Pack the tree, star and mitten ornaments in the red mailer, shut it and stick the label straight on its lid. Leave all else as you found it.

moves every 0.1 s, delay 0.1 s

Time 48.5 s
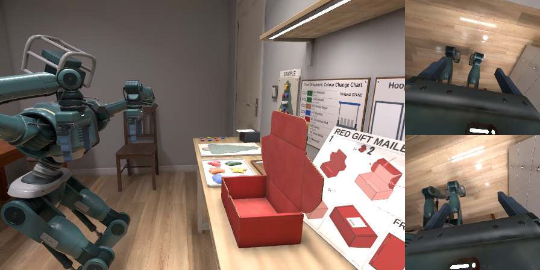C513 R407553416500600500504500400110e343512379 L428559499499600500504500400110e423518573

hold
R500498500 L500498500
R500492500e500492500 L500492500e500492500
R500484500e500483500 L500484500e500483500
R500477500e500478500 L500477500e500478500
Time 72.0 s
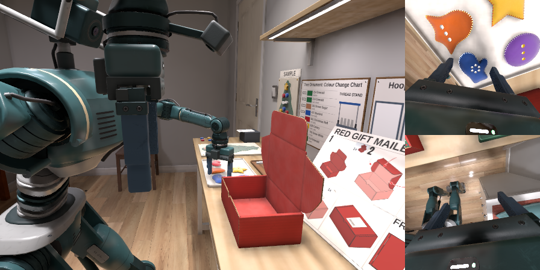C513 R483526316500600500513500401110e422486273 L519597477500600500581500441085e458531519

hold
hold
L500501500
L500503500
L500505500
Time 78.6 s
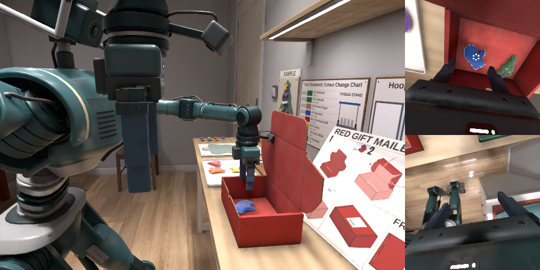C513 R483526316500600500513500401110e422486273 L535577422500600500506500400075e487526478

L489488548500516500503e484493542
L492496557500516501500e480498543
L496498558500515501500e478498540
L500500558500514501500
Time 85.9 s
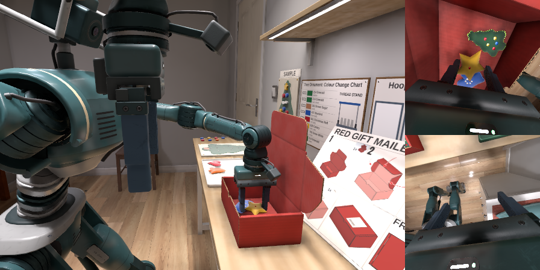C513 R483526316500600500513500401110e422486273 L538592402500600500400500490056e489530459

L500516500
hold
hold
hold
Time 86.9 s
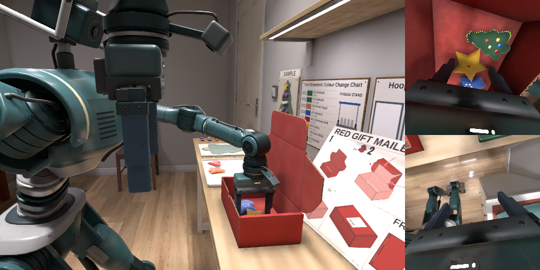C513 R483526316500600500513500401110e422486273 L538594402500600500400500491077e489533458

R500500500500500500460 L500456501e504474504
L500460501
R500500500500500500460 L500469500500501501500
R500500500500500500460 L500483500
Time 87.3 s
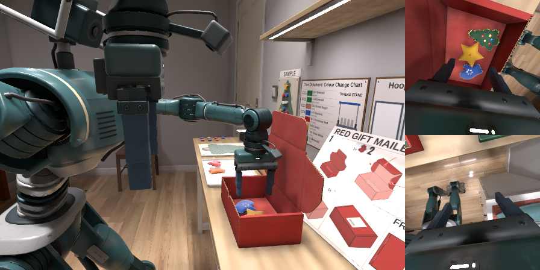C513 R483526316500600500513500401095e422486273 L538577402500600499400500491077e490523460

R500500500500500500460
R500500500500500500460 L500500500
R500500500500500500460
R500500500500500500466
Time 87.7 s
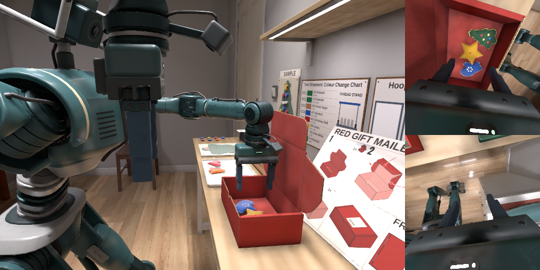C513 R483526316500600500513500401055e422486273 L538574402499600500400499491077e490521460

hold
hold
hold
hold
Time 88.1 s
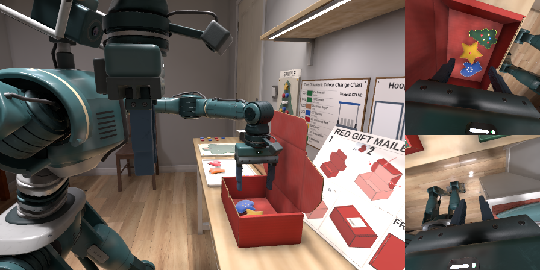C513 R483526316500600500513500401030e422486273 L538574402500600500400499491077e490521460

hold
R500500501501500500500
R501501505504501500500
R503501511508502499500e500503499
R504501516511503499500e500504498
R506500521515505500500e502507497
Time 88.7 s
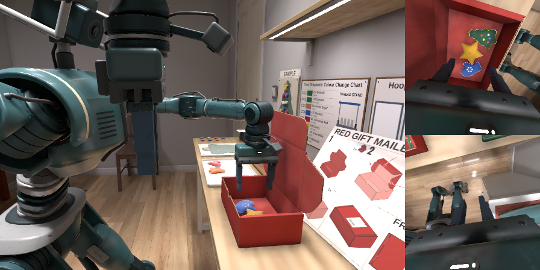C513 R483527318500600506512506401030e423487273 L538574402499600500400499491077e490521460

R508499527520506500500e503511496
R509495532524507500500e503514495
R511489536528509501500e504516494
R513483539531511503500e505516494
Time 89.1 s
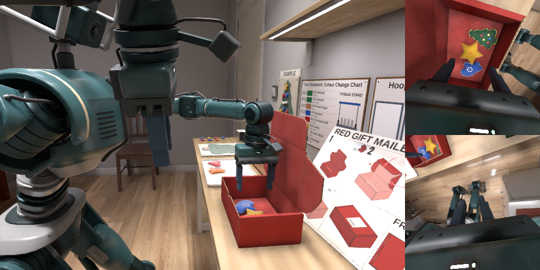C513 R486526329502595533504533405030e424491271 L538574402499600500400499491077e490521460

R516476540534513505500e506518494
R519468539537515507500e509520495
R523459535540516509500e509521495
R528451529543517513500e511521496
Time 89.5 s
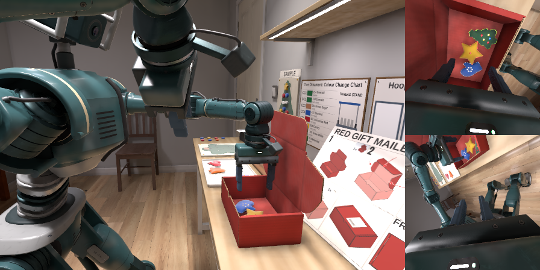C513 R493516346507569573484572433030e427498269 L538574402500600500400499491077e490521460

R534446521544518517500e513520497
R540444510545518521500e516521498
R546445499546518525500e518521499
R553451489547517530500e519520500
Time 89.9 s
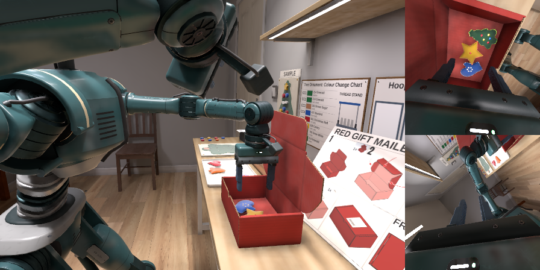C513 R507494355519516597454588495030e433507268 L538574402500600500400499491077e490521460

R560461481547516535500
R566476476545515539500
R570492474543513543500e526516505 Le501500500
R571511476542511546500e528513506
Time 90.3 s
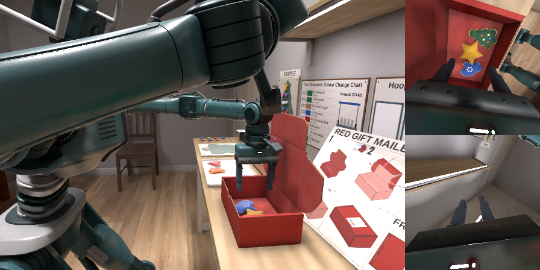C513 R531477348546470583426539555030e442516268 L538574402500600500400500491077e490521460

R569529482539510549500e529510508
R564547491535508551500e530509510
R554560501532507553500
R541571512527506554500
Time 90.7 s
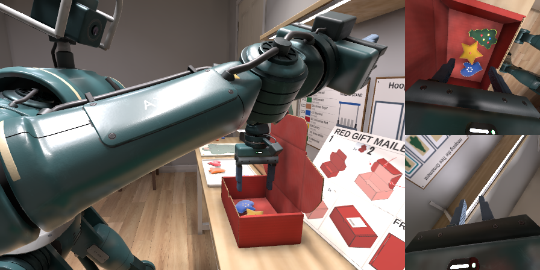C513 R560488340579475556439452563030e454520272 L538574402499600500400499491077e490522460

R527574520523505554500e529499514
R516564523517505550500e530494516
R510541518511506542500e529490517
R506524513506506536500e528485519 Le500501500
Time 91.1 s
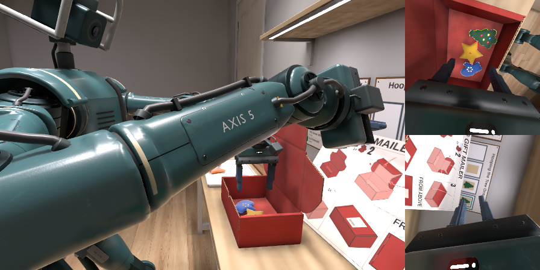C513 R573517347585522548501408540030e466520278 L538574402500600500400499491077e490522460

R503523511503507535500e527481520 Le500501500
R498529510501508537500e527481523
R493531508499509537500e526479525
R488526506498509535500e523478525
